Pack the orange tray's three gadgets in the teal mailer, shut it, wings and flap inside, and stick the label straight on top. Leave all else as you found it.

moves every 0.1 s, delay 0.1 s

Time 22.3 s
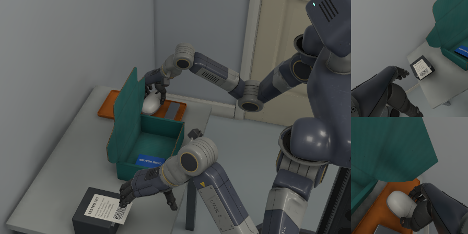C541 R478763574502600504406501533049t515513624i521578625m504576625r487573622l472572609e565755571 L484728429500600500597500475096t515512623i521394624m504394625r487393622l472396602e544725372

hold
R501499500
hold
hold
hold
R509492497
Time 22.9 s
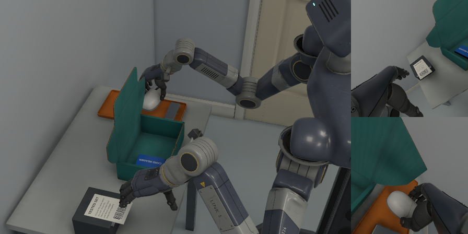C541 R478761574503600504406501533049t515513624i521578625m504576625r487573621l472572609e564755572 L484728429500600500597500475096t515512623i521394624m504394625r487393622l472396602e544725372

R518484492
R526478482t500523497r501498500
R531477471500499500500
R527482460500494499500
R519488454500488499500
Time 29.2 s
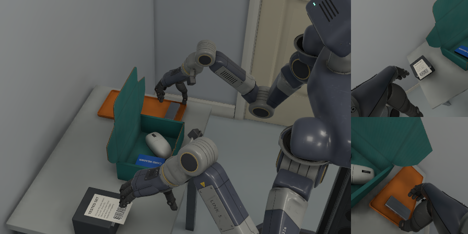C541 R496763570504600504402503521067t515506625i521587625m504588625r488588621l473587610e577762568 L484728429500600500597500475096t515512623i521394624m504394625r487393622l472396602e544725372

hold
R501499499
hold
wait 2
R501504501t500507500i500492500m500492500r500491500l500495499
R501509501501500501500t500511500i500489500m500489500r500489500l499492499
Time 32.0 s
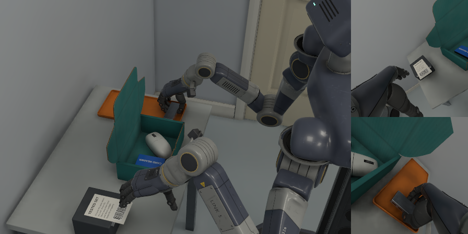C541 R496774570503600505402502521031t516525624i520572625m504571625r487569622l473570609e583767563 L484728429500600500597500475096t515512623i521394624m504394625r487393622l472396602e544725372

R501479501t500519495
R501474500
R501474500i500488497
R501478500e488490514
R501487500
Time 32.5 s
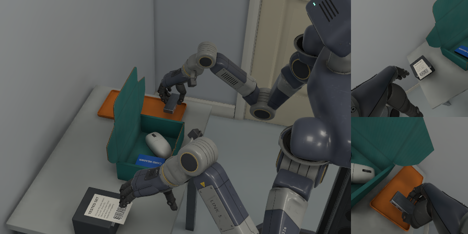C541 R496762570503600505402502521031t516524624i521571625m504570625r487568622l473568609e576762569 L484728429500600500597500475096t515512623i521394624m504394625r487393622l472396602e544725372

hold
hold
hold
R498490493
R495481484
R491477470
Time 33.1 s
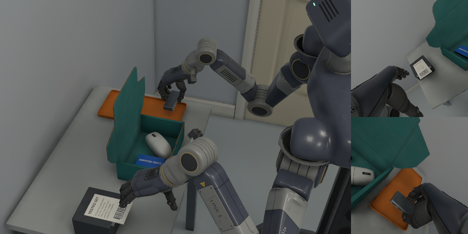C541 R495758568503600505402502521031t516524624i521571625m504570625r487568622l473568609e572760570 L484727429500600500597500475096t515512623i521394624m504394625r487393622l472396602e544725372

R488479457
R487484449t499520494m501495498
R488489447499499500500
R489494449499495500500
R489498452500490500500e481491489
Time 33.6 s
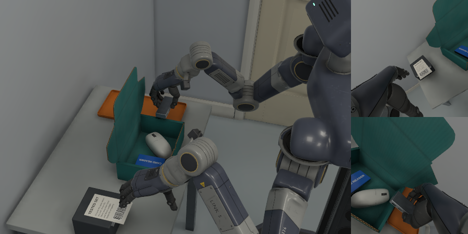C541 R489749543503600504402502520031t515524624i521571625m504570625r487568622l473568609e557753565 L484728429500600500597500475096t515512623i521394624m504394625r487393622l472396602e544725372

R491500457500485500500
R493502463499482500500
R494503468499481500500
R494503472500481501500
R495504476500481501500
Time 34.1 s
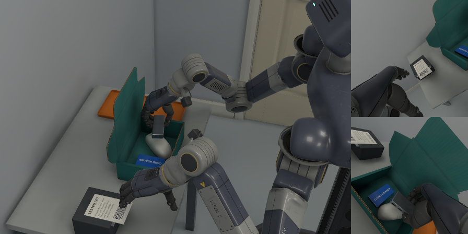C541 R484751522502600506401503489031t515524624i521571625m504570625r487569622l473568609e551751560 L484728429500600500597500475096t515512623i521394624m504394625r487393622l472396602e544725372

R496504479499481500500
R496504482499481500500
R496504484499481501500
R497504487499481501500
R497503489500481500500
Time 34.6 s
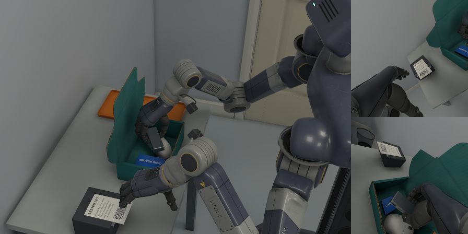C541 R482753511500600506411503455031t515524624i521571625m504570625r487569622l473568609e550750559 L484728429500600500597500475096t515512623i521394624m504394625r487393622l472396602e544725372

R497502491500481500500
R497502492499481501500
R498503495499481500500
R498503498500481500500
R498502499500481500500
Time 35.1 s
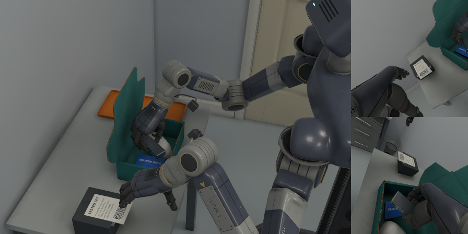C541 R480755506498600505433503426031t515524624i521571625m504570625r487569622l473568609e548747560 L484728429500600500597500475096t515512623i521394624m504394625r487393622l472396602e544725372

R498502500499481500500
R499504501499481500500e495492504
R500507502500483501500
R501515502500490501500
R501522501500497500500
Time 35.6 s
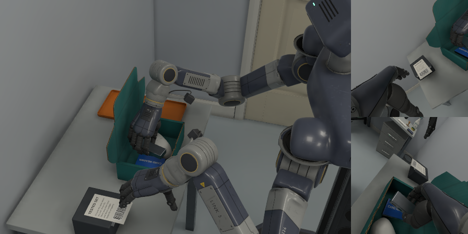C541 R478758506496600504461502408031t515524624i521571625m504570625r487569622l473568609e546745561 L484728429500600500597500475096t515512623i521394624m504394625r487393622l472396602e544725372

R501522501
R501517501
R501514501
R502510501
R502505500
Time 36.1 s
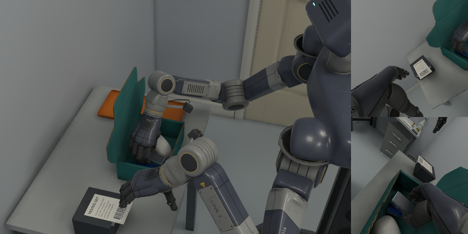C541 R478769506496600504462503408031t515524624i521570625m504570625r487569622l473568609e550749560 L484728429500600500597500475096t515512623i521394624m504394625r487393622l472396602e544725372

R501501500
hold
hold
R501499501t500515496i500491498m500496498
R501500501t500505499i500497500m500498500r500499500
Rt500499500i500501500m500501500r500501500l500501500
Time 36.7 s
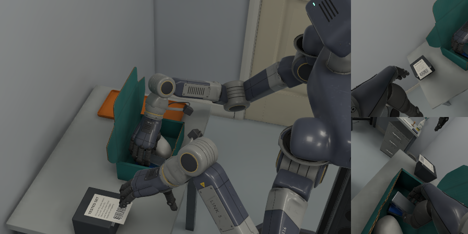C541 R478770506496600504462502408032t515524624i521571625m504570625r487569622l473568609e550749560 L484728429500600500597500475096t515512623i521394624m504394625r487393622l472396602e544725372

Rt500498500i500502500m500502500r500502500l500503500
Rt500498500i500504500m500504500r500504500l500504500
R501498500t500497500i500504500m500505500r500505500l500505500
R501494500t500495500i500504500r500507500l500509500
R501489501i500502500m500503500
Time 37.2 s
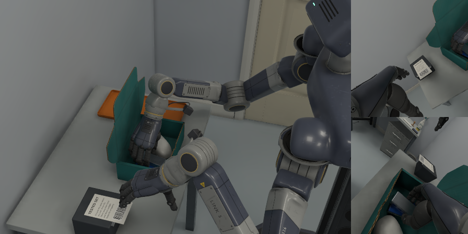C541 R478769506496600504462503408041t515519624i521576625m504575625r487575622l473574609e550749560 L484728429500600500597500475096t515512623i521394624m504394625r487393622l472396602e544725372

R501483501
R501477500
R501476500
R502479500
R502487500
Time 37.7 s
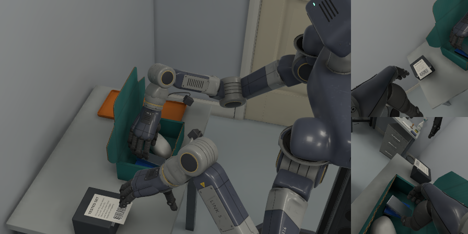C541 R478758506496600504462502408045t515517624i521576625m504577625r487578622l473579609e546745561 L484728429500600500597500475096t515512623i521394624m504394625r487393622l472396602e544725372

R501495501
hold
hold
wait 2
R501498500 L501498501
R501494500e499493502 L501494501e499495500
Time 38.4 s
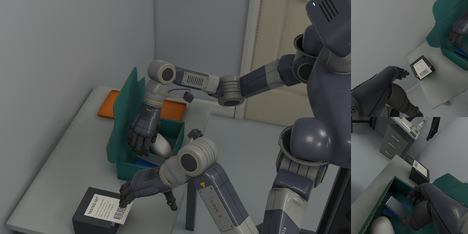C541 R478757506496600504462502408045t515517624i521576625m504577625r487578622l473579609e545744561 L484727429500600500597500475096t515512623i521394624m504394625r487393622l472396602e544724372

R501488501e500487502 L501488501e500489500
R501483501e500483501 L502483500e500484500
R502479500e499480500 L502479500e499481500
R502475500e498477500 L501474501e497476500
R501474501e498476500 L501473501e496475500
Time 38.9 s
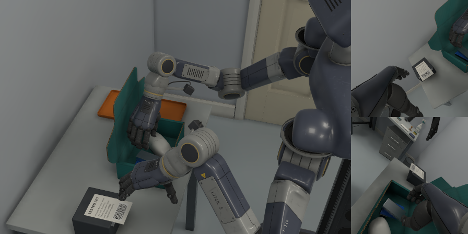C541 R478747506496600504462502408045t515517624i521576625m504577625r487578622l473579609e545734561 L484717429500600500597500475096t515512623i521394624m504394625r487393622l472396602e544715372

R501478501e499479500 L502478501e499479501
R501480501e500480499 L501480501e500481501
R501478500e500479499 L501478501e499479500
R501479500e500479500 L501478501e499479500
R501479501e500479500 L502479501e499480500
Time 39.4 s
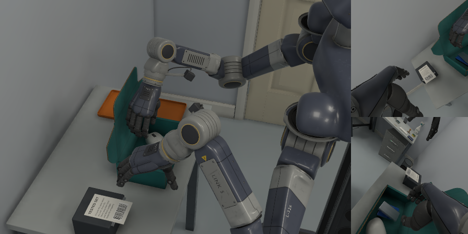C541 R478736506496600504462502408045t515517624i521576625m504577625r487578622l473579609e544725561 L484707429500600500597500475096t515512623i521394624m504394625r487393622l472396602e543705372

R501479501e500479500 L502479501e499480500
R502480501e500480500 L501480501e500480500
R502480501e500480500 L501479500e500480500
R501479501e500479500 L501479500e499480501
R501478500e499478500 L502478501e499479501
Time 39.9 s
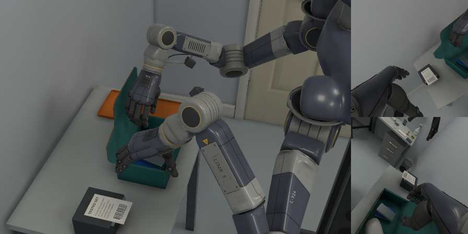C541 R478724506496600504462502408045t515517624i521576625m504577625r487578622l473579609e545712561 L484695429500600500597500475096t515512623i521394624m504394625r487393622l472396602e543692372

R501478500e499478500 L502478501e499479500
R501479501e499479500 L501478501e499479500
R502481501e500480499 L501480501e500481500
R502480501e500480499 L502480501e500481501
R501481500e500480500 L502481501e501481501
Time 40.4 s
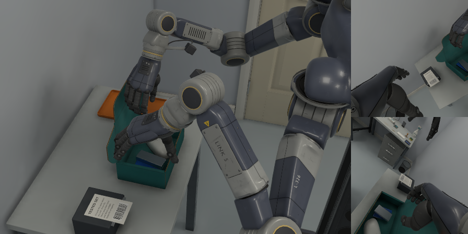C541 R478713506496600504462502408045t515517624i521576625m504577625r487578622l473579609e545701561 L484683429500600500597500475096t515512623i521394624m504394625r487393622l472396602e543681372

R501485500e501482500 L501485500e502484501
R502491501e501489500 L501491500e502491501
hold
R501499501
hold
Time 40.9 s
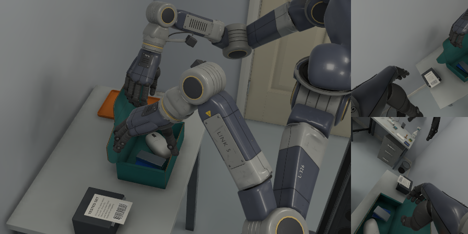C541 R478709506496600504462503408045t515517624i521576625m504577625r487578622l473579609e545696561 L484680429500600500597500475096t515512623i521394624m504394625r487393622l472396602e544677372

hold
hold
R500493494499506500500t500501500r500497500l500498500 L498501507t500495501i500505501m500506500r500506500l500504502
R498487489497513500500t501507500i500497500m500499500 L493503513t500489501i500512501m500512500r500512500l500509505
R496485489496516500500t500502500i500498500m500498500 L487506520t500488501i500513501m500512500r500512500
